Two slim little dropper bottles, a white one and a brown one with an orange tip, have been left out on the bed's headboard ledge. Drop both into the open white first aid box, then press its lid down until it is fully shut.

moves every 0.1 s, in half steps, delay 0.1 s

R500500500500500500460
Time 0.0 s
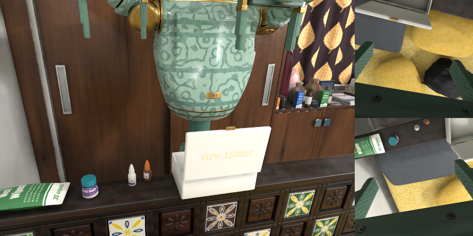C520 R466503388500600501598500522110e416439439 L547507380500600501598500521110e603458426

R487508510503504500460
R467522527504510499460
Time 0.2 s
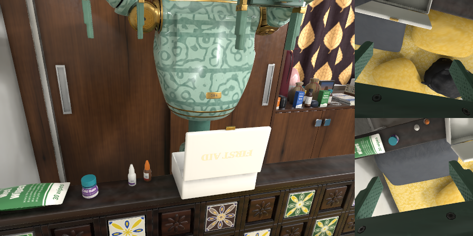C520 R466503388500600501598500522080e416439439 L547507380500600501598500521110e603458426

R446536542507516499478 L500498503
R430550552510520499500
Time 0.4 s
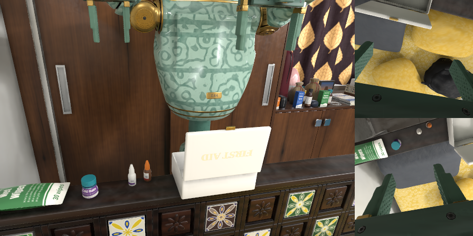C520 R462506391500600503598499517048e413441441 L547507380500600501598500521110e603458426

R426562556513524499500
R430570554513524499500
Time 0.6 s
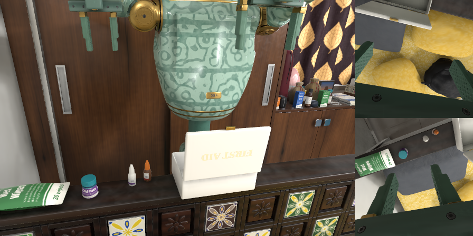C520 R454512397502600506600498509048e407447446 L547507380500600501598500521110e603458426

R439580549513524499500 L500500500
R449590542514524500500
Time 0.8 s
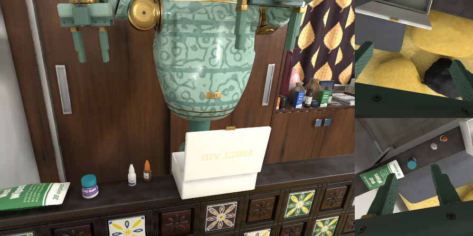C520 R447520402504599510600496500048e401456451 L547507380500600501598500521110e603458426

R464600529514524500500
R480606514513524502500
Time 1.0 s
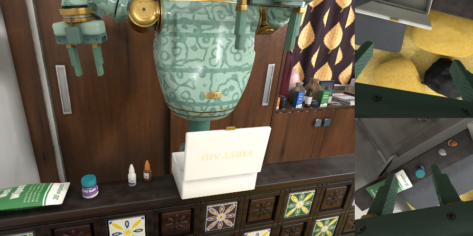C520 R442530406506599515600496491048e398462455 L547507380500600501598500521110e603458426

R501608496511524500500
R520604478513524499500
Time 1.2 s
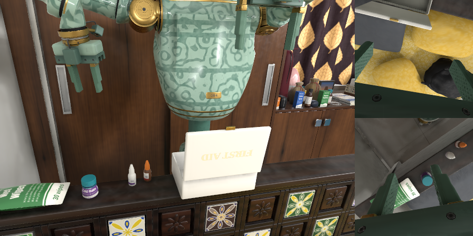C520 R441541407507598519598496482048e397466454 L547507380500600501598500521110e603458426

R534598466513524499500e505694459 Le501500501
R546592461510526499500
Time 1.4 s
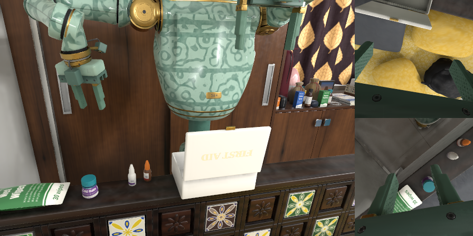C520 R444552404510597523596496474048e396479449 L547507380500600501598500521110e603458426

R558584454510524499500 L501498501
R564578451511522500500
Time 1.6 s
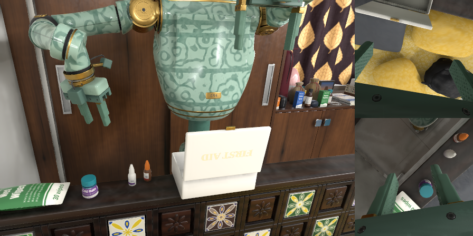C520 R448562399513596526593497464048e398500445 L547507380500600501598499521110e603458426

R563568450508520500500
R556558454507520499500
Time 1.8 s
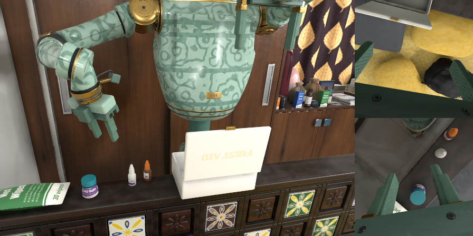C520 R455570394516594529590498457048e404513439 L547507380500600501598499521110e603458426

R544546459507516499500e546536461 L499500501
R536534468504514499500
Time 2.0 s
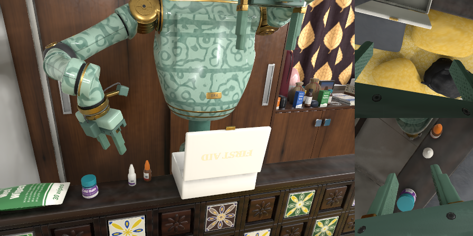C520 R461576390518593531587499451048e410520435 L547507380500600501598500521110e603458426

R523520478
R510508490500504500500
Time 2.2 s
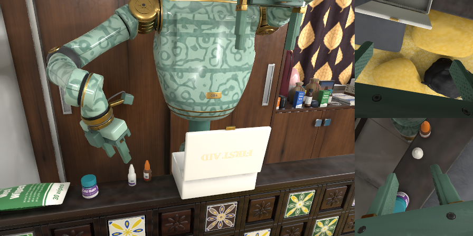C520 R464579386520593532585500447048e415522431 L547507380500600501598500521110e603458426

R503500497
hold
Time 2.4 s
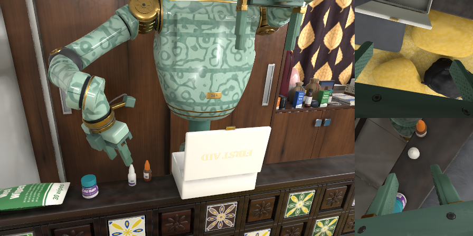C520 R465580386520593532584500446048e416523430 L547507380500600501598500521110e603458426

hold
hold
R508520511
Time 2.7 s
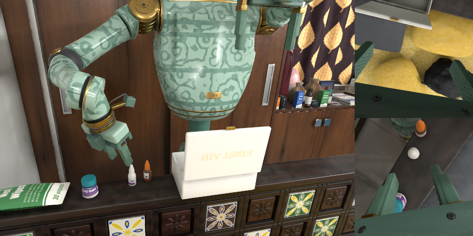C520 R465580386520593532584500446048e416523430 L547507380500600501598500521110e603458426

R514542523
R517556528
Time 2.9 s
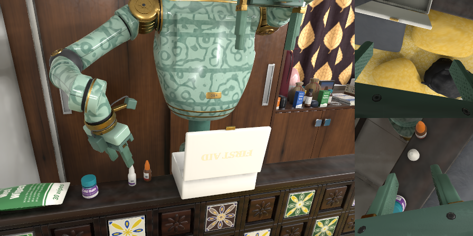C520 R466583387520593532584500446048e416524430 L547507380500600501598500521110e603458426

R517556526
R515552524
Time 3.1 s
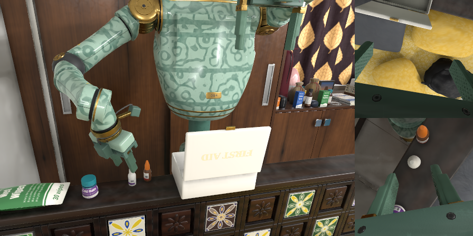C520 R467589390520593532584500446048e417527432 L547507380500600501598500521110e603458426

R513546519499500501500
R508536514
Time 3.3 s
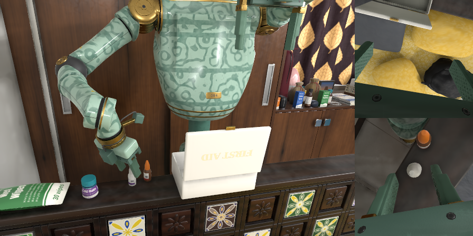C520 R469594392520593532584500446048e418530433 L547507380500600501598500521110e603458426

R507526510
R503514506
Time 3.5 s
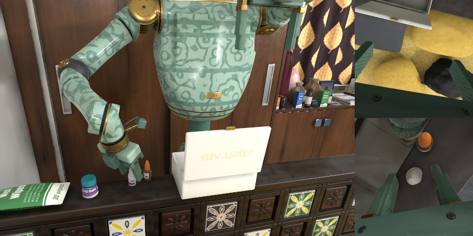C520 R470598394520593532584500446048e419531434 L547507380500600501598500521110e603458426

hold
hold
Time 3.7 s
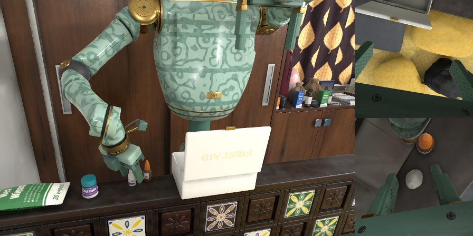C520 R470599394520593532584500446048e420532435 L547507380500600501598500521110e603458426

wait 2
R501500501500500500460
R501500501500500500460
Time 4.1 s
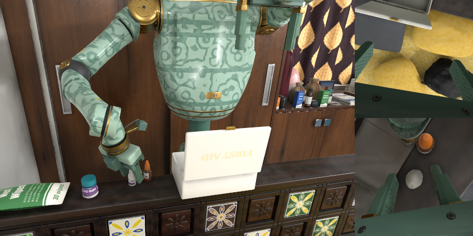C520 R470599394520593531584500446048e420532435 L547507380500600501598500521110e603458426

R500500500500500500470
hold
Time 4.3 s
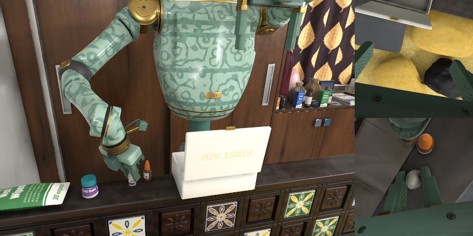C520 R470599394520593531584500446021e420532435 L547507380500600501598500521110e603458426

hold
hold
R497472497493500504500
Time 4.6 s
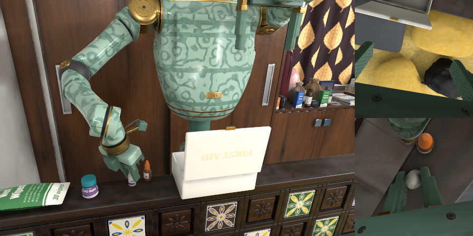C520 R470599394520593532584500446020e420532435 L547507380500600501598500521110e603458426

R497442491486500508500
R506416489480500511500
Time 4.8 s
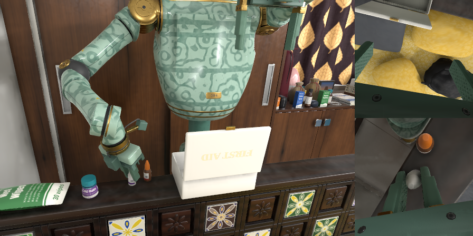C520 R470597394519594530584500446020e419531435 L547507380500600501598500521110e603458426

R523408489477500514500
R551414492476500515500
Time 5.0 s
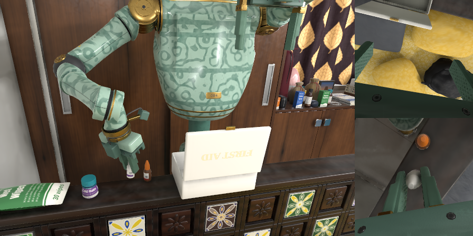C520 R470589392515596523584500446020e416527434 L547507380500600501598500521110e603458426

R576434501476500515500e526482449
R595458505474500517500e545484434
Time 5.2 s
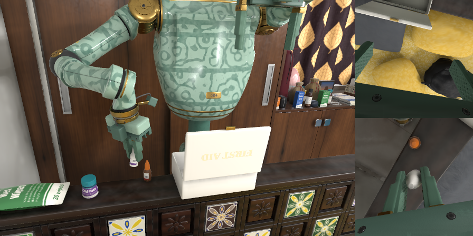C520 R475580391509599514584500446020e416525431 L547507380500600501598499521110e603458426

R605478510474500517500e564486426
R605494512476498515500e580488424
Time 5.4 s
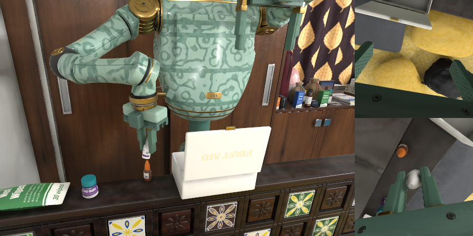C520 R485575392503600504584500446021e420523424 L547507380500600501598499521110e603458426

R606504514474498514500e594476419
R607512515474500514500e611458413
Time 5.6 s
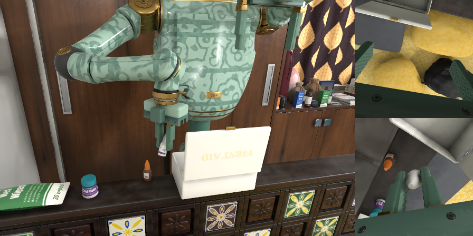C520 R496574393497600495584500446021e429521416 L547507380500600501598499521110e603458426

R604518515473500515500e631448419
R599526515474500517500e645452436
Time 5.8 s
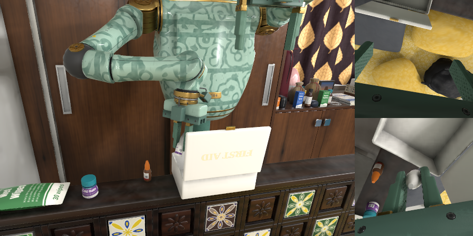C520 R507576394491599485584500446021e440517407 L547507380500600501598499521110e603458426

R596532515476500515500e653464459
R586540514477500514500e649478483
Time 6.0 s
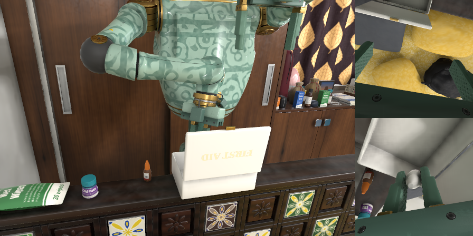C520 R518578396485596476584500446021e456512400 L547507380500600501598499521110e603458426

R576546512479498513500e636486501
R556550509484498507500e605498512
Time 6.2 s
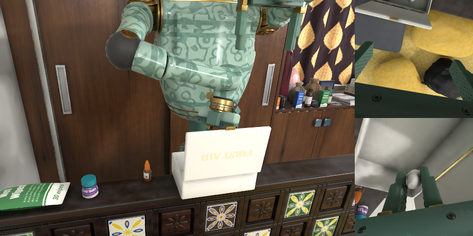C520 R528583397479592468584500446021e472509397 L547507380500600501598499521110e603458426

R538550507e571506515
R523546506e539508512
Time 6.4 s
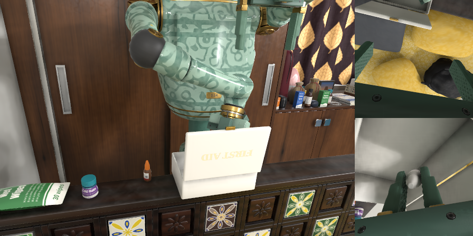C520 R534588398476589462585500447021e485509399 L547507380500600501598500521110e603458426

R510536504501500499500e525506509
R503520503
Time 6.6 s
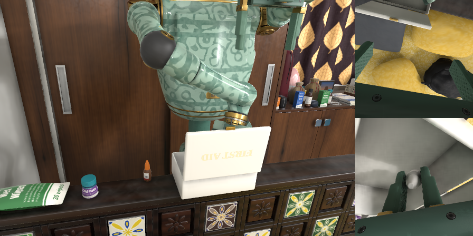C520 R537593398476589461585500447021e490510400 L547507380500600501598500521110e603458426

hold
hold
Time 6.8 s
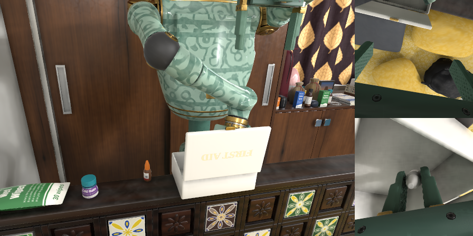C520 R537596398476589461585500447021e491510401 L547507380500600501598500521110e603458426

hold
hold
R500500500500500500527
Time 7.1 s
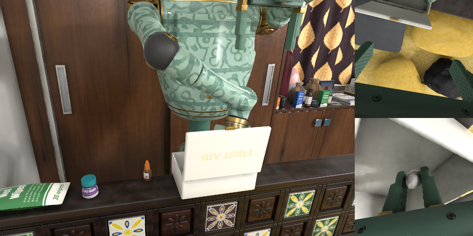C520 R537596398476589462585499447021e491510400 L547507380500600501598500521110e603458426

hold
hold
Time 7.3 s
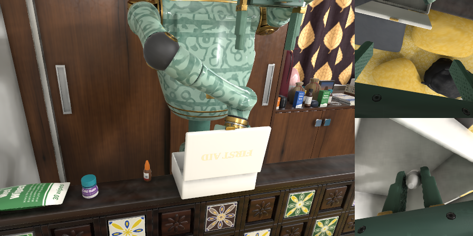C520 R537596398476589462585500447022e491510401 L547507380500600501598500521110e603458426

hold
hold
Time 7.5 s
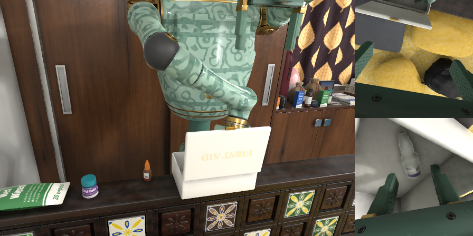C520 R537596398476589462585500447048e491510401 L547507380500600501598500521110e603458426

hold
hold
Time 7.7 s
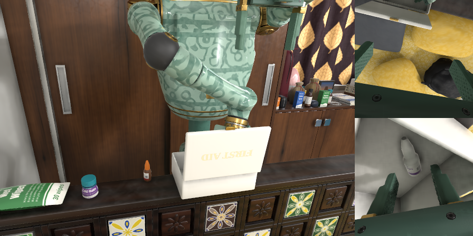C520 R537596398476589462585500447048e491510401 L547507380500600501598500521110e603458426

hold
R487472498e497466489
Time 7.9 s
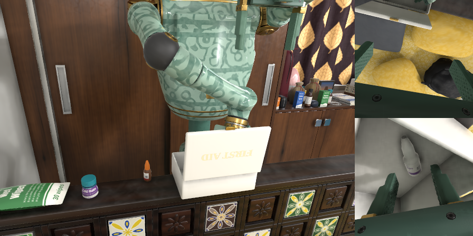C520 R537596398476589462585500447048e491510401 L547507380500600501598500521110e603458426

R470448495501500499500e480440477
R445436492511500494500e431440470
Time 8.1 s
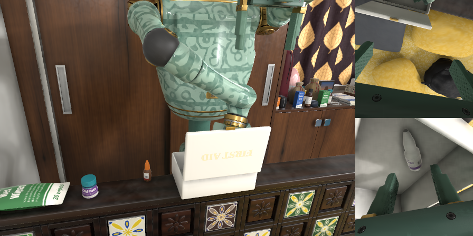C520 R536592398477589461585499447048e491508400 L547507380500600501598500521110e603458426

R422438492521500487500
R408442489528500483500
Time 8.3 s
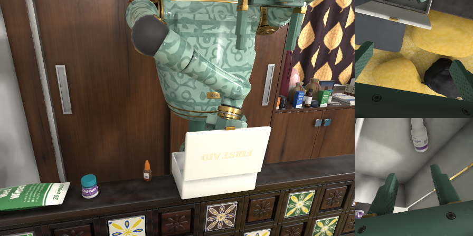C520 R529586397479592466585500447048e484501396 L548507380500600501598500521110e603458426

R401448490531502481500
R400454492534502481500
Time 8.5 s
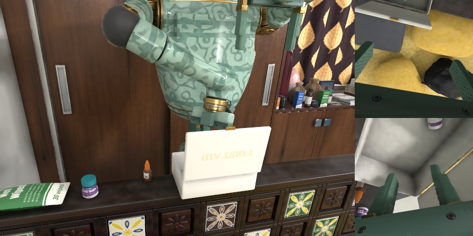C520 R519580396486596476585499447048e469496394 L547507380500600501598500521110e603458426

R400458489534500481500
R398462490534500481500e348488559
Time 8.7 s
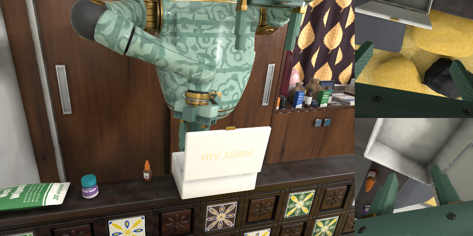C520 R509575395493599488585500447048e451493396 L547507380500600501598500521110e603458426

R395466490534502478500
R394478492536502479500
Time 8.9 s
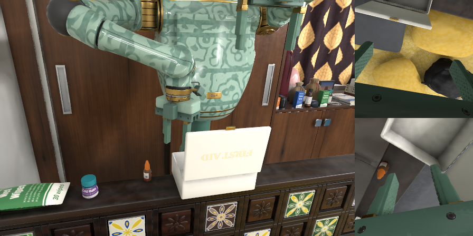C520 R498571394500600500585500447048e435491402 L547507380500600501598500521110e603458426

R398492490533500479500
R415518493528500483500
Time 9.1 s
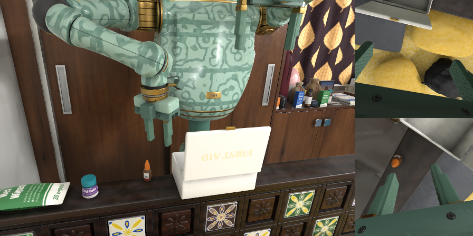C520 R487569393508599512584500446048e422490410 L547507380500600501598500521110e603458426

R438542499526500486500
R466552505521500487500
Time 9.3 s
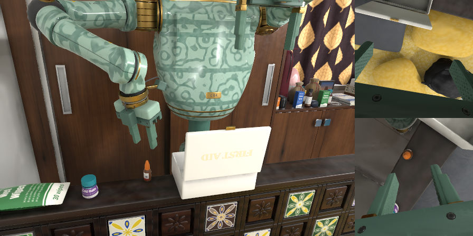C520 R479572392515596522584500446048e416491416 L547507380500600501598500521110e603458426

R486548506516500490500
R496528504
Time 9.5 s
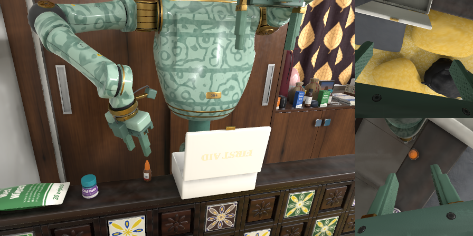C520 R476578393519594529584500446048e415494417 L547507380500600501598500521110e603458426

R500508503
R501500501500500500500
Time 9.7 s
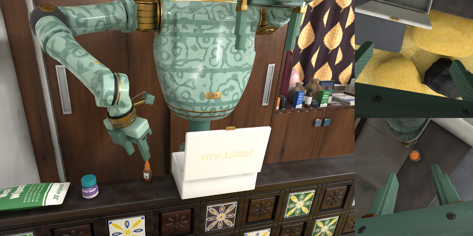C520 R476580393520593531584500446048e415496417 L547507380500600501598500521110e603458426

hold
hold
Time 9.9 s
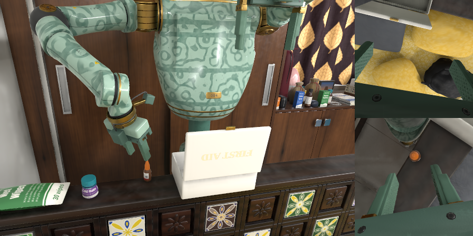C520 R476580393520593532584500446048e415496417 L547507380500600501598500521110e603458426

R507520507
R514542517
